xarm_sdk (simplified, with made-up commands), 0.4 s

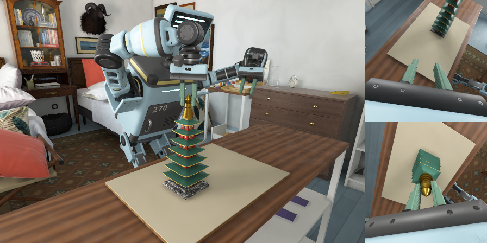R 579 -277 322, -1 0 -100, -78 -63 1, 24. L 532 122 313, 23 -63 -74, -94 -35 0, 37. Base. Camera 1113 -774 477, -72 64 -29, 66 75 2
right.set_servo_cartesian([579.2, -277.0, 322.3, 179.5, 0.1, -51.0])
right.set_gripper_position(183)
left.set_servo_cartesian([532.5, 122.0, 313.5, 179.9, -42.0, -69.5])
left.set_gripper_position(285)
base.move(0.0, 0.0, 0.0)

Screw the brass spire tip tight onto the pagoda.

right.set_servo_cartesian([579.2, -276.7, 322.4, 180.0, -0.7, -101.3])
right.set_gripper_position(0)
left.set_servo_cartesian([532.4, 122.0, 313.9, 179.9, -42.0, -69.5])
base.move(0.1, 0.0, 0.0)
